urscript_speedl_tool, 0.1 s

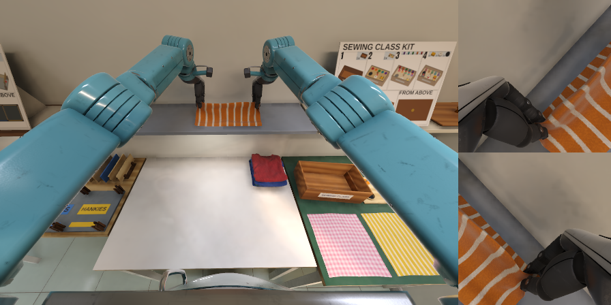R 113 313 582, 1 100 -9, -9 9 99, 0, tips 16 39 125, 22 49 125, 5 47 125. L -118 311 583, -1 100 -9, -9 -9 -99, 0, tips 15 -39 125, 21 -49 125, 2 -47 124. Base. Head 0 46. Camera 1560, 0 72 70, 100 0 0

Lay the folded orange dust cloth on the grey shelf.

speedl(in_tool([-0.001, 0.041, 0.046, -0.23, 0.03, 0.00]), a=5) # right
rq_move(255) # right
set_thumb([0.000, 0.000, 0.000]) # right
set_index([0.000, 0.000, 0.000]) # right
set_middle([0.000, 0.000, 0.000]) # right
speedl(in_tool([-0.003, -0.040, 0.050, 0.23, -0.02, 0.00]), a=5) # left
rq_move(255) # left
set_thumb([0.000, 0.000, 0.000]) # left
set_index([0.000, 0.000, 0.000]) # left
set_middle([0.000, 0.000, 0.000]) # left
set_base([0.000, 0.000, 0.00])
set_head([0.00, 0.00])
